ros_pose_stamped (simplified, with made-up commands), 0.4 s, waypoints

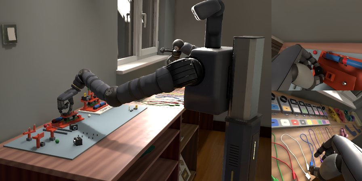R 572 -498 211, -4 -8 -100, 81 -59 1, 13, tips 15 27 124, 15 66 126, 7 44 74, -10 40 66, -22 39 60. L 727 277 74, 0 0 -100, -51 -86 0, 10, tips 15 -29 124, 15 -64 127, 6 -43 74, -10 -40 66, -22 -39 59. Base. Camera -587 1343 551, 61 -77 -21, -78 -62 2
right_pose: {position: {x: 0.5725, y: -0.4982, z: 0.2109}, orientation: {x: 0.890, y: 0.454, z: -0.037, w: 0.026}}
right_gripper: {position: 0.0125}
right_thumb: {thumb_x: 0.0148, thumb_y: 0.0274, thumb_z: 0.1245}
right_index: {index_x: 0.0151, index_y: 0.0662, index_z: 0.1258}
right_middle: {middle_x: 0.0066, middle_y: 0.0436, middle_z: 0.0739}
right_ring: {ring_x: -0.0101, ring_y: 0.0403, ring_z: 0.0658}
right_little: {little_x: -0.0215, little_y: 0.0387, little_z: 0.0598}
left_pose: {position: {x: 0.7272, y: 0.2775, z: 0.0737}, orientation: {x: -0.965, y: 0.263, z: -0.001, w: 0.002}}
left_gripper: {position: 0.0097}
left_thumb: {thumb_x: 0.0152, thumb_y: -0.0292, thumb_z: 0.1245}
left_index: {index_x: 0.0149, index_y: -0.0644, index_z: 0.1265}
left_middle: {middle_x: 0.0063, middle_y: -0.0434, middle_z: 0.0741}
left_ring: {ring_x: -0.0096, ring_y: -0.0404, ring_z: 0.0659}
left_little: {little_x: -0.0216, little_y: -0.0390, little_z: 0.0591}
base: {forward: 0.0000, left: 0.0000, turn_left: 0.000}

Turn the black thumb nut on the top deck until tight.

right_pose: {position: {x: 0.5724, y: -0.4982, z: 0.2109}, orientation: {x: 0.890, y: 0.454, z: -0.037, w: 0.026}}
right_gripper: {position: 0.0120}
right_thumb: {thumb_x: 0.0147, thumb_y: 0.0272, thumb_z: 0.1244}
right_index: {index_x: 0.0151, index_y: 0.0664, index_z: 0.1258}
right_middle: {middle_x: 0.0065, middle_y: 0.0435, middle_z: 0.0738}
right_ring: {ring_x: -0.0102, ring_y: 0.0403, ring_z: 0.0658}
right_little: {little_x: -0.0213, little_y: 0.0386, little_z: 0.0598}
left_pose: {position: {x: 0.7251, y: 0.2779, z: 0.0731}, orientation: {x: -0.807, y: 0.591, z: 0.003, w: 0.000}}
left_gripper: {position: 0.0000}
left_thumb: {thumb_x: 0.0162, thumb_y: -0.0426, thumb_z: 0.1206}
left_index: {index_x: 0.0183, index_y: -0.0449, index_z: 0.1204}
left_middle: {middle_x: 0.0063, middle_y: -0.0436, middle_z: 0.0712}
left_ring: {ring_x: -0.0096, ring_y: -0.0404, ring_z: 0.0633}
left_little: {little_x: -0.0206, little_y: -0.0390, little_z: 0.0571}
